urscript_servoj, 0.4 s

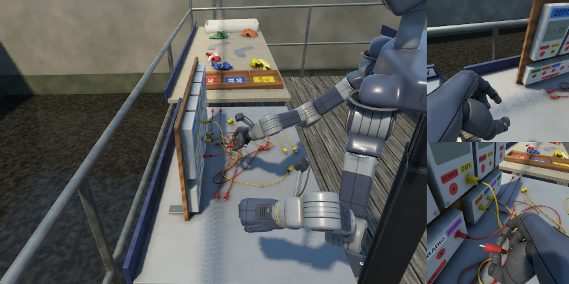R joints -14 49 -59 76 -9 -106 132, 535 61 143, 48 22 -85, 47 -88 3, 2, tips 18 34 107, 20 57 109, 7 45 62, -10 43 55, -22 42 50. L joints 91 34 -13 102 72 -116 -2, 298 463 244, 23 -57 -79, -94 -34 -3, 15, tips 15 -26 124, 15 -68 126, 7 -43 74, -10 -40 66, -22 -39 59. Torso joints 613. Base. Camera 125 1006 809, 40 -75 -53, -89 -45 -3
servoj([-0.2462, 0.8477, -1.0305, 1.3315, -0.1656, -1.8494, 2.3017]) # right
rq_move(249) # right
set_thumb([0.018, 0.034, 0.107]) # right
set_index([0.020, 0.057, 0.109]) # right
set_middle([0.007, 0.045, 0.062]) # right
set_ring([-0.010, 0.043, 0.055]) # right
set_little([-0.022, 0.042, 0.050]) # right
servoj([1.5834, 0.5860, -0.2308, 1.7720, 1.2516, -2.0171, -0.0374]) # left
rq_move(216) # left
set_thumb([0.015, -0.026, 0.124]) # left
set_index([0.015, -0.068, 0.126]) # left
set_middle([0.007, -0.043, 0.074]) # left
set_ring([-0.010, -0.040, 0.066]) # left
set_little([-0.022, -0.039, 0.059]) # left
set_torso([0.613])
set_base([0.000, 0.000, 0.0000])

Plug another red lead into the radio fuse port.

servoj([-0.5258, 0.9448, -0.9252, 0.7727, -0.1279, -1.6582, 2.5348]) # right
rq_move(255) # right
set_thumb([0.020, 0.048, 0.099]) # right
set_index([0.021, 0.043, 0.099]) # right
set_ring([-0.010, 0.043, 0.056]) # right
servoj([1.5830, 0.5861, -0.2307, 1.7731, 1.2522, -2.0174, -0.0363]) # left
set_thumb([0.015, -0.026, 0.125]) # left
set_index([0.015, -0.067, 0.126]) # left
set_little([-0.021, -0.040, 0.058]) # left
set_base([0.000, 0.000, 0.0001])
